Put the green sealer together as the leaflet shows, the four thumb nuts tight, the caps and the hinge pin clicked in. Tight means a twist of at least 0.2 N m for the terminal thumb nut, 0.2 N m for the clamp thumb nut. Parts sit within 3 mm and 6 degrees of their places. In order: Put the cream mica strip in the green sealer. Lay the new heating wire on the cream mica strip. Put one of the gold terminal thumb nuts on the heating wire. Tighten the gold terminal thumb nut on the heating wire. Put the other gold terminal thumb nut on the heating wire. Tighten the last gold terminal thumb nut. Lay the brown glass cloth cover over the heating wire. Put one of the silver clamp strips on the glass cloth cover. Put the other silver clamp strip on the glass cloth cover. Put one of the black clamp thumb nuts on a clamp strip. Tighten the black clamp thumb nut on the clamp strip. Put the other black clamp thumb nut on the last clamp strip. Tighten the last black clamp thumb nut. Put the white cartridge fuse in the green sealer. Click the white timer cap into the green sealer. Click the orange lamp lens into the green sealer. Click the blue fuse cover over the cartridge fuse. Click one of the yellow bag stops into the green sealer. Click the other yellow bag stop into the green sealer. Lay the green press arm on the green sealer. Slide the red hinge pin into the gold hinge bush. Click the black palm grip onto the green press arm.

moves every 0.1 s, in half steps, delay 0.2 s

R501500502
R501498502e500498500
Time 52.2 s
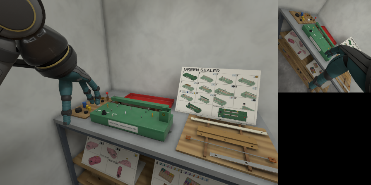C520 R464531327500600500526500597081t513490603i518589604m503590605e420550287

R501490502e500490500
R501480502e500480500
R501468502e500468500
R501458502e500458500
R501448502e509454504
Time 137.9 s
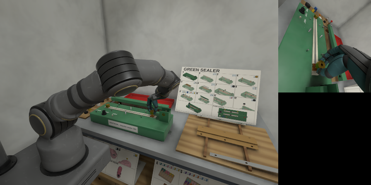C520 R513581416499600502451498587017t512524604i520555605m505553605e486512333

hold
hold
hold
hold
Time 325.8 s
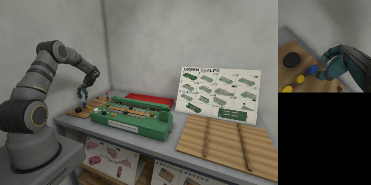C520 R399584478496600502411495545037t512515604i520564605m505564605e411503400

hold
R503510501
R504528502
R504544502
R502550503
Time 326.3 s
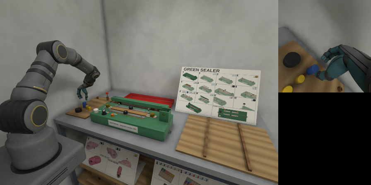C520 R399584478496600502411495545037t512515604i520564605m505564605e411503400

R501542502
hold
R502510499
hold
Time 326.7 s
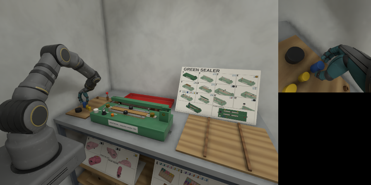C520 R399592479495600502411495545037t512515604i520564605m505564605e412506403

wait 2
Rt500503500i500497500m500498500
Rt500506500i500495500m500495500
hold
Rt500505500i500495500m500495500
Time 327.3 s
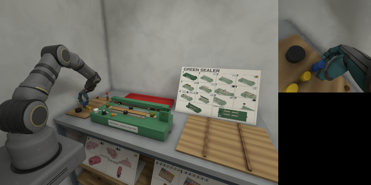C520 R399593479496600502411495545036t512515604i520564605m505564605e413507403

Rt500504500i500495500m500495500
Rt500504500i500495500m500495500
Rt500504500i500495500m500495500
Rt500499500i499500500m500495500
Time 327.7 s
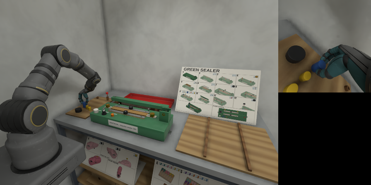C520 R399593479496600502411495545024t512521604i520558605m505558605e413507403

Rt500502500i499498500m500499500
Rt501508498i499496499m500498499
Rt501514496i499494498m500497498
Rt501511497i500495498
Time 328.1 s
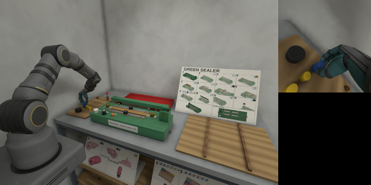C520 R399593479496600502411495545021t512521605i520556606m505554606e413507403

R502494499i499494498m500496498
R503468498i499493499
R508442490t501510498
R530428468m499495499e498456462
